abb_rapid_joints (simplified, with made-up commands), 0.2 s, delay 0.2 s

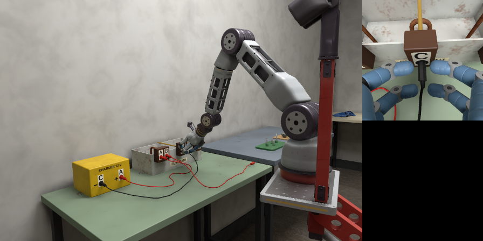R joints 22 40 120 -10 -25 95, 846 -219 104, 67 -19 -71, -27 -96 0, 20, tips 18 -18 130, 18 18 131, -18 14 131, -18 -14 130. Torso joints 485. Base. Camera 127 1049 481, 50 -85 -15, -86 -50 -3
MoveAbsJ [21.6,40.1,120.3,-10.2,-24.9,95.3], v10, fine, tool0;
g_MoveTo 20.2;
Set_thumb [18.4,-18.5,130.3];
Set_index [18.4,17.8,130.7];
Set_middle [-18.4,14.4,130.5];
Set_ring [-18.4,-14.4,130.3];
Set_torso [485.4];
Set_base [0.0,0.0,0.0];

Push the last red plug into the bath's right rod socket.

MoveAbsJ [22.5,36.4,124.7,-3.5,-25.5,92.0], v150, fine, tool0;
g_MoveTo 22.7;
Set_thumb [18.4,-18.9,130.6];
Set_index [18.4,18.6,131.2];
Set_middle [-18.4,17.3,130.5];
Set_ring [-18.4,-17.3,130.3];
Set_base [0.3,-0.1,0.0];
